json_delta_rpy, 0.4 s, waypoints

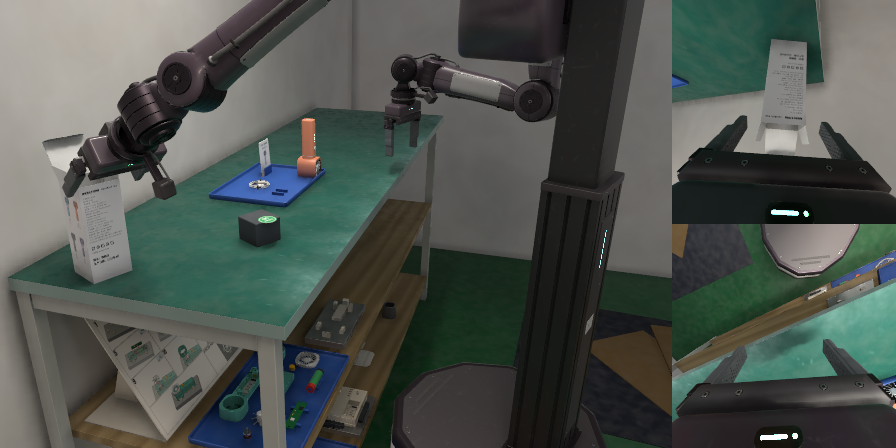R 411 -166 61, 0 0 -100, 0 100 0, 110. L 430 697 182, 78 -7 -62, 8 100 0, 104. Base. Camera -417 1181 473, 57 -73 -38, -79 -62 0

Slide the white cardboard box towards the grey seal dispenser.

{"right": {"position": {"x": -0.9, "y": -0.9, "z": 0.1}, "rotation": {"roll": 0.1, "pitch": 0.0, "yaw": 0.0}}, "left": {"position": {"x": 8.1, "y": -1.6, "z": -17.1}, "rotation": {"roll": 0.2, "pitch": 0.0, "yaw": 0.4}}, "base": {"forward": 0.0, "left": -0.3, "turn_left": 0.0}}
